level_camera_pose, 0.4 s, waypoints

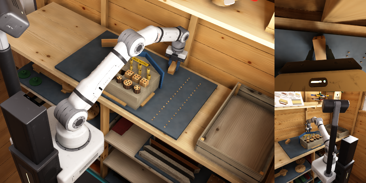R 303 1138 1325, 0 100 0, 91 0 -41, 33. Base. Camera 2049, 6 71 70, 100 -9 0
R576784581500600500591500459033 B500500500

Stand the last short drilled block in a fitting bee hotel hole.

R573780579500600500597500476000
